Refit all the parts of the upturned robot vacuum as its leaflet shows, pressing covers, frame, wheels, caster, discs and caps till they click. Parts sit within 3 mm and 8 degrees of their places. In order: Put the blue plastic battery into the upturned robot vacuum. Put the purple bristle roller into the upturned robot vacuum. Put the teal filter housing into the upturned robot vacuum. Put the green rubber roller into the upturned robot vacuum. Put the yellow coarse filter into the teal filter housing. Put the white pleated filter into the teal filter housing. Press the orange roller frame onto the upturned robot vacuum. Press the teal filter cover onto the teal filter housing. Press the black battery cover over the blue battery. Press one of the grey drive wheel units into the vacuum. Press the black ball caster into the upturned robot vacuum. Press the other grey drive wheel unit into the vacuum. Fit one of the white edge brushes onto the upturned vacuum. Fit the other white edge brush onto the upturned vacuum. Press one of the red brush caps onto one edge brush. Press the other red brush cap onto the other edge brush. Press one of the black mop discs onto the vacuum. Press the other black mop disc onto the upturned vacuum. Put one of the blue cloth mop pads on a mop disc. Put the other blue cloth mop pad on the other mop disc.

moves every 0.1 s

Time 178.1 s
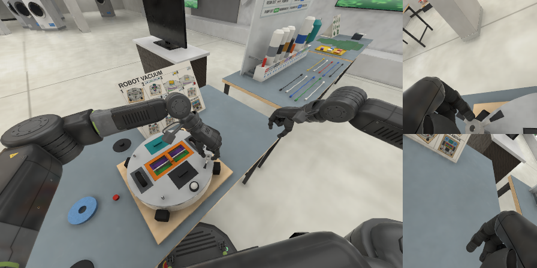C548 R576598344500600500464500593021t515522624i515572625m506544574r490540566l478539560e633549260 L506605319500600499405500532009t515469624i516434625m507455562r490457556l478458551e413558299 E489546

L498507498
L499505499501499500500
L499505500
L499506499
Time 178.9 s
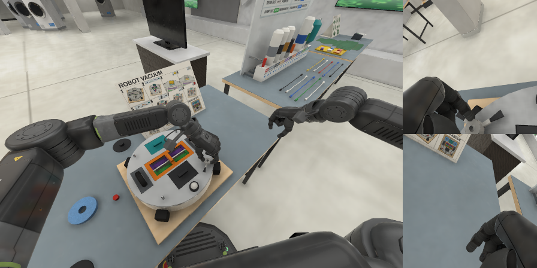C548 R576597344500600500464500593021t515522624i515572625m506544574r490540566l478539560e633549260 L506611318499600500405499530009t515469624i516434625m507455562r490457556l478458551e413561298 E489546

L499503499
hold
hold
hold
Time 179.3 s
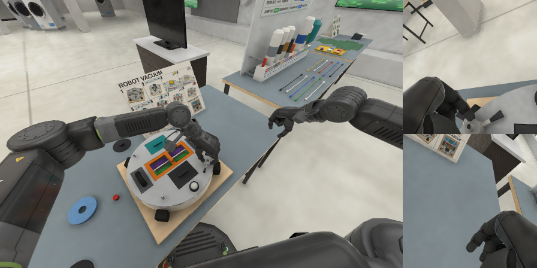C548 R576597344500600500464500593021t515522624i515572625m506544574r490540566l478539560e633549260 L506612318499600500405499530009t515469624i516434625m507455562r490457556l478458551e413562298 E489546

Lt501492498i501508498
L499500500t500499500i500501500
Lt500501500i500499500
Lt500501500i500499500
Lt500502500i500498500
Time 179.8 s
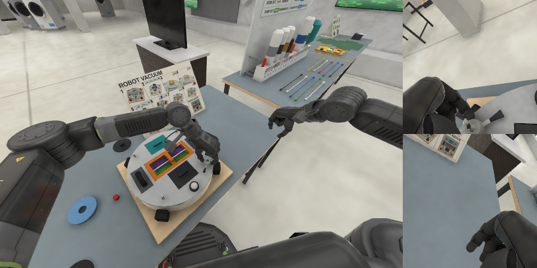C548 R576597344500600500464500593021t515522624i515572625m506544574r490540566l478539560e633549260 L506613318499600500405499530012t515471624i516432625m507455562r490457556l478458551e413562298 E489546

R499499500 L499498499t500499500i500501500
L499488499t500506500i500495500m500500501r500500501l500500501
L497475499500499500500t500509500i500493500m500501505r500500503l500501504e498484501
L486467499500494500500m500502507r500501504l500501503e486478496
